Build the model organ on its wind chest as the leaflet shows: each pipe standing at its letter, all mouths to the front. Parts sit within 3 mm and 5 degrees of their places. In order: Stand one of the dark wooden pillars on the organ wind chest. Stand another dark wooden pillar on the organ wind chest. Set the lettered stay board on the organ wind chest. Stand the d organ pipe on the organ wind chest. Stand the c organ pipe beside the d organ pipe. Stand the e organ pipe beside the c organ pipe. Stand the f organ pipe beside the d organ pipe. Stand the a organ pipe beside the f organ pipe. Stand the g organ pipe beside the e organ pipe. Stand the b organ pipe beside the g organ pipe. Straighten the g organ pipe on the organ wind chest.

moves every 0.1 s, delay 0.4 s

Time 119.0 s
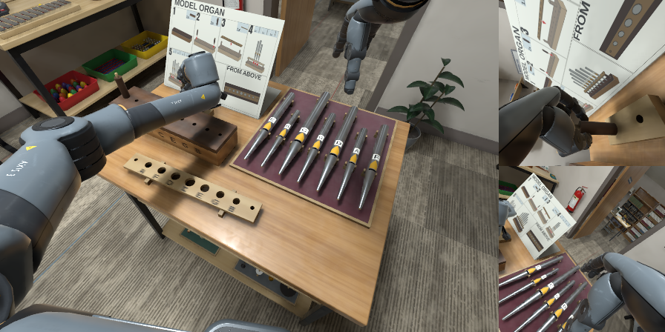C552 R544560354499600500512500599096t517487622i529606624m506607625r482607621e611547284 L446620423438577515491512401006t516469623i525436624m506456573r487460565e429574314 E508552

L505471495500501500500e491488501
L511465489501503501500m500500497r500499497e487488499
L519465481501504501500e485489497
L526469473501505501500m500500497
L531476466501506501500m500499498r500499499
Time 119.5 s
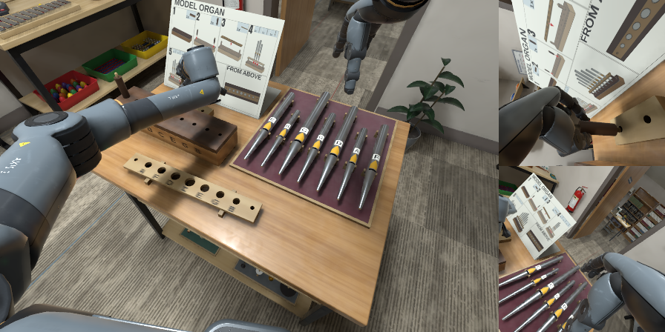C552 R544560354499600500512500599096t517487622i529606624m506607625r482607621e611547284 L446614423438577515491512401005t516468623i525436624m506456568r487460560e426570315 E508552

L532483461501506501500
L531488457500506501500
L530492455499505500500e492500496
L528494454499504500500e494500497
L525497452498504500500e495502497
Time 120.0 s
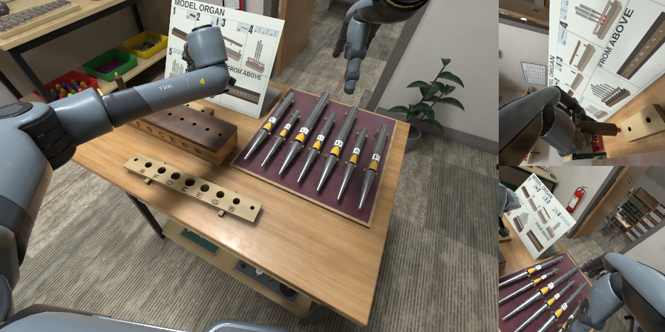C552 R544560354499600500512500599096t517487622i529606624m506607625r482607621e611547284 L461597407439575524480515403006t516468623i525436624m506456564r487458557e418567312 E508552

L521502454498504500500
L517508460498504500500
L512512470498503499500
L507513481498502499500
L503509491499501500500t503491497i499510497m500499499r500499499
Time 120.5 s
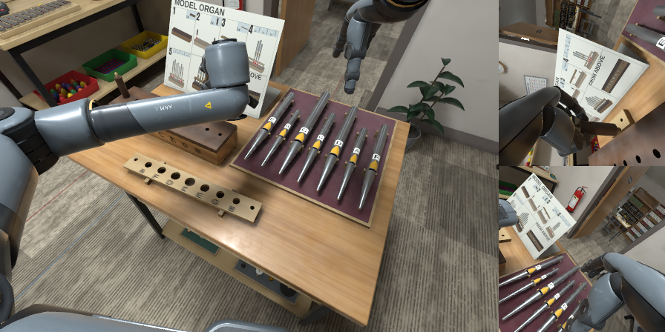C552 R544560354499600500512500599096t517487622i529606624m506607625r482607621e611546285 L475594385441575529471514405006t516468623i525436624m506455564r487458557e414568310 E508552

L501504497t503495499i499506499
Lt503496499i500505499m500500501r500499500
Lr500500501
Lr500501502
L500501500t501495499
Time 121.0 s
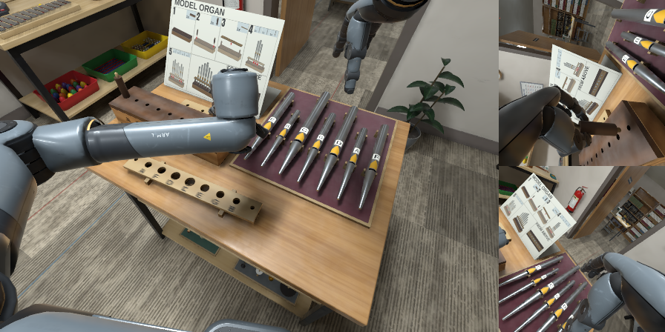C552 R544560354499600500512500599096t517487622i529606624m506607625r482607621e611546285 L479599373443576530467512406006t516468623i525436624m506455564r486457557e413571308 E508552

L500502500
L500503499501500499500
L500504499502500499500t500493498i499507498
L499506499503500499500r500500499
L499506499503500498500
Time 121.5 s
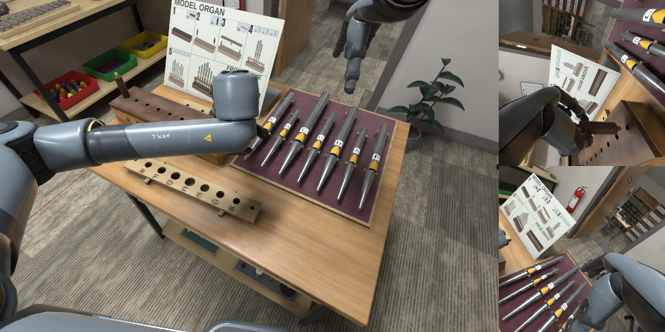C552 R544560354499600500512500599096t517487622i529606624m506607625r482607621e611546285 L480600373443576530467512406008t518470624i525436625m506455565r487458558e413571308 E508552

L500506499t502493499m500500499r500499499
L500505500i499508498
L500504500501500500500
L500503500
L500502500t501492498r500500499
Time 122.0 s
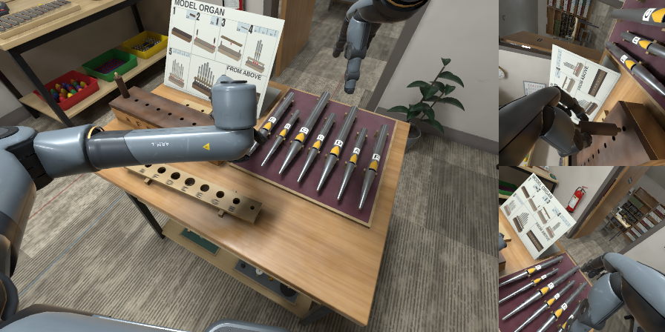C552 R544560354499600500512500599096t517487622i529606624m506607625r482607621e611546285 L479602373445577533468517407007t516469623i525436625m506455565r487458557e412573307 E508552

L500502500
L500503500
L500504500
L500504500
L500505499
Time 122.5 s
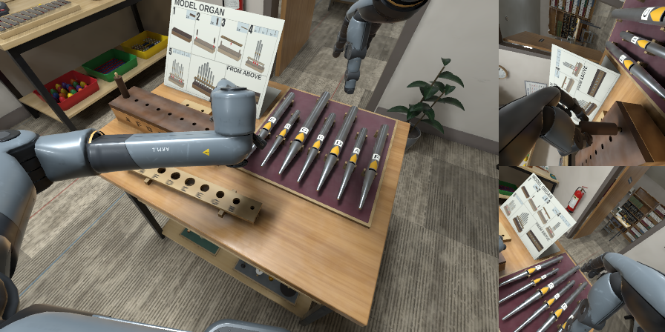C552 R544560354499600500512500599096t517487622i529606624m506607625r482607621e611546285 L479604373445576534468518407007t516469624i525436625m506455564r486457556e412574307 E508552

L500505499
L500504500
hold
L500501500
hold
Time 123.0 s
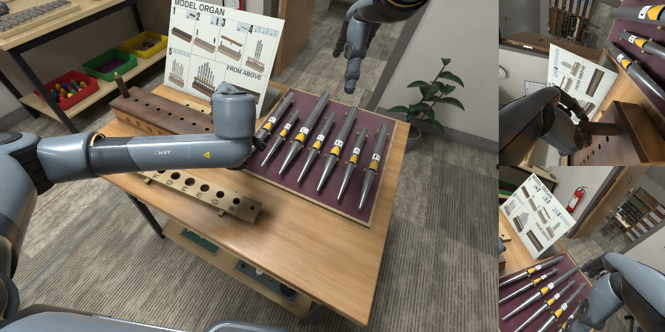C552 R544560354499600500512500599096t517487622i529606624m506607625r482607621e611546285 L479607373445576534468518407007t516469624i525436625m506455564r486457556e412575306 E508552

hold
Lt502494498i499506498
Lt501498499i500502499
Lt500501500i500499500
Lt500501500i500499500
Lt500502500i500498500
Lt500503500i500498500
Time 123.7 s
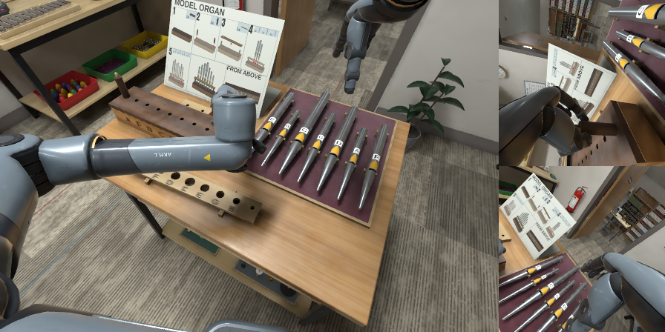C552 R544560354499600500512500599096t517487622i529606624m506607625r482607621e611546285 L480608373445576534468518407007t516469623i525436625m506455564r486457556e412575306 E508552

Lt500507500i500495500m500500502r500501502
Lt501510500i501491500m500501505r500501505
Li501493500m500500506r500503506
Lm500500506r500502506
Lm500500506r500501505
Lr500500504
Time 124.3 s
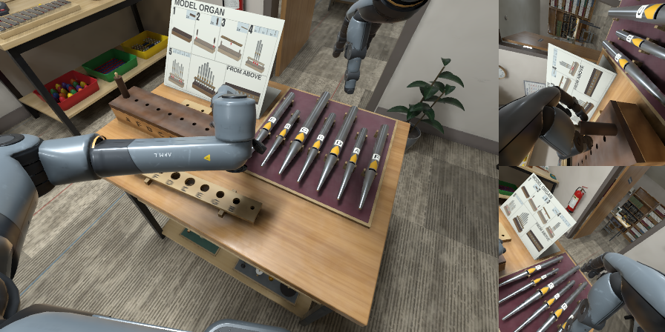C552 R544560354499600500512500599096t517487622i529606624m506607625r482607621e611546285 L479608373445576534468518407018t516477624i526430625m506456566r487458558e412575306 E508552

R501499499 L500499500
R504495498 L502496498m500500501
R509489497500499499500 L505492496
R518481494500496497500 L511485493499501499500e506494506
R527474492499494495500 L516479490498502498500
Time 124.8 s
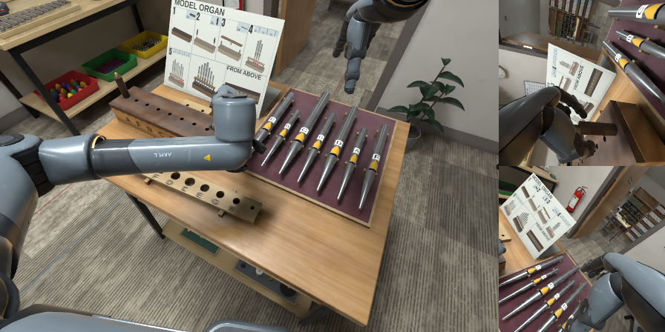C552 R544560354499600500512500599096t517487622i529606624m506607625r482607621e611546284 L480607373445576534468518407024t517482623i526426625m506456574r487460566e412575306 E508552

R535469490499494494500 L521474486496503496500
R538465489499494494500 L525472484493505494500
R538463489499496496500 L528473483491507491500
R538462489 L532475482490509489500
R538462488500503502500 L534479481489509489500e514498507
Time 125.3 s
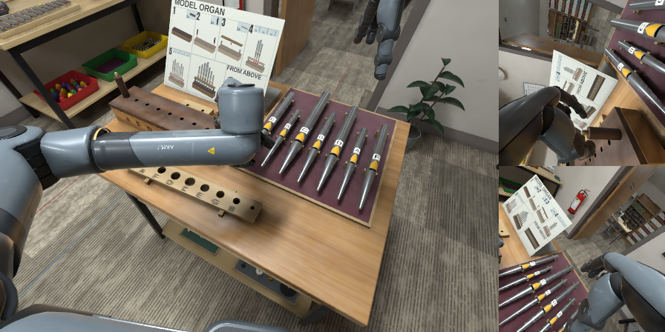C552 R556548351506600500505500600096t517487622i529606623m506607625r482607621e615541278 L487598368449579533466516407024t517482623i526426625m506456574r487460566e415573309 E508552

R537462486500507505500e508483478 L537483480488510489500e518498508
R534465485500508506500e506482479 L539485480488510488500
R529470485501506505500e505489483 L540487479489510488500
R520479489501504503500 L541489478489511489500
R512487493 L541490478489512490500
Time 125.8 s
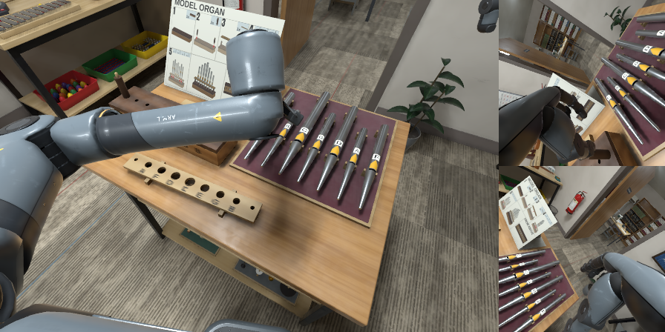C552 R577528345505600499506500600096t517487622i529606623m506607625r482607621e620533268 L506587358470593522453506412024t517482623i526426625m506456574r487460566e423572313 E508552

R505494497500501500500 L537491480490511490500
L532493483492509491500
L524495487494507494500
L515497492496504496500
L506498496498502498500
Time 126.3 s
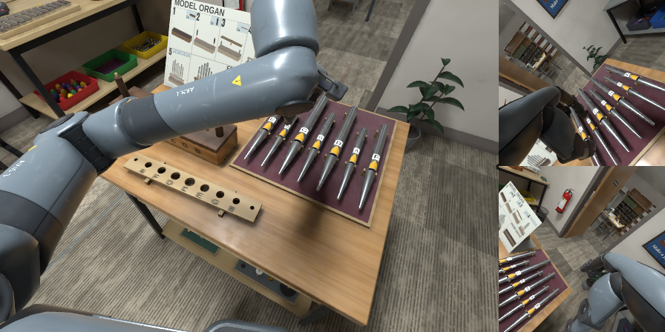C552 R587517340500600500513500599096t517487622i529606623m506607625r482607621e622529262 L529581346493600506436500423024t517482623i526426625m506456574r487460566e436574316 E508552

hold
L500500500
hold
B499500499
B492500492
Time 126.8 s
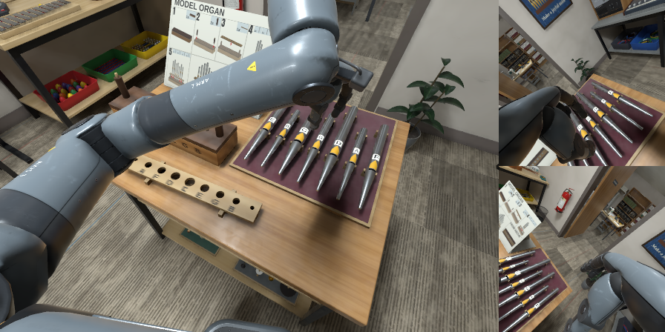C552 R587518340500600500513500599096t517487622i529606623m506607625r482607621e622529262 L537579342499600500431499428024t517482623i526426625m506456574r487460566e440575317 E508552

B479500480
R501498495 B465501465
B454502452
L502496491 B446503445
B442503443
R499500499 B442503445
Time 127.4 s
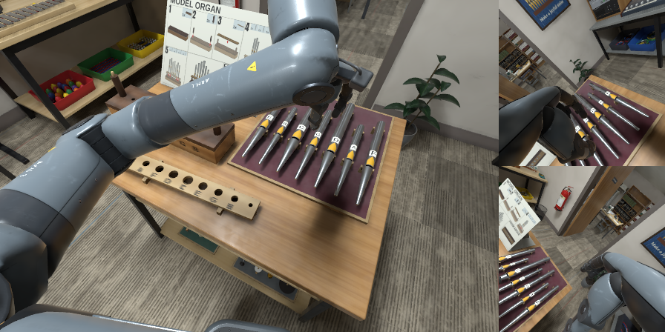C553 R587518340500600499513501599096t517487622i529606623m506607625r482607621e622529255 L537580341499600499431499428024t517482623i526426625m506456574r487460566e442575313 E508552

L497501503 B447503450
R498500502 B455502458
R499500502 B466501469
R499501504 B480501483
R497502506499500500500 L498502505 B493500497
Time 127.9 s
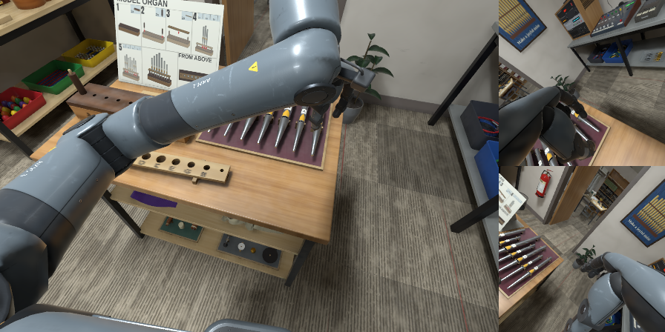C552 R587518339500600500513500599096t517487622i529606623m506607625r482607621e622529257 L537579342499600500431499428024t517482623i526426625m506456574r487460566e442575316 E508552

L498503506 B496500512
B491500525
R498499500 L498499499 B484500538
B479499550
B475499560
